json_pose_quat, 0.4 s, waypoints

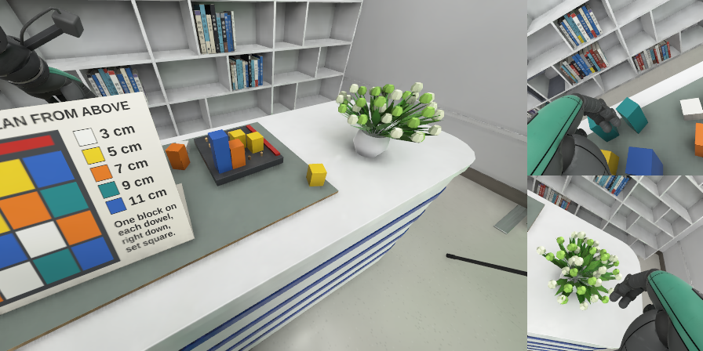R 579 -468 402, -1 1 -100, 98 20 -1, 63, tips 15 8 125, 24 86 126, 6 85 125, -10 40 66, -21 39 59. L 653 374 187, 11 -17 -98, -86 -51 0, 63, tips 15 -8 124, 24 -85 126, 7 -86 126, -10 -40 66, -22 -39 59. Base. Head 0 22. Camera 245 0 386, 75 0 -66, 0 -100 0
{"right": {"position": [0.579, -0.468, 0.402], "rotation": [0.007, -0.633, -0.774, 0.001], "gripper": 0.063, "thumb": [0.015, 0.008, 0.125], "index": [0.024, 0.086, 0.126], "middle": [0.006, 0.085, 0.125], "ring": [-0.010, 0.040, 0.066], "little": [-0.021, 0.039, 0.059]}, "left": {"position": [0.653, 0.374, 0.187], "rotation": [0.049, 0.864, -0.493, 0.090], "gripper": 0.063, "thumb": [0.015, -0.008, 0.124], "index": [0.024, -0.085, 0.126], "middle": [0.007, -0.086, 0.126], "ring": [-0.010, -0.040, 0.066], "little": [-0.022, -0.039, 0.059]}, "base": [0.000, 0.000, 0.000], "head": [0.000, 0.376]}

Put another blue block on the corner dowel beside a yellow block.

{"right": {"position": [0.579, -0.467, 0.403], "rotation": [0.008, -0.633, -0.774, 0.000], "middle": [0.006, 0.086, 0.125], "ring": [-0.010, 0.040, 0.065]}, "left": {"position": [0.621, 0.475, 0.185], "rotation": [0.050, 0.860, -0.500, 0.089], "little": [-0.021, -0.039, 0.059]}}
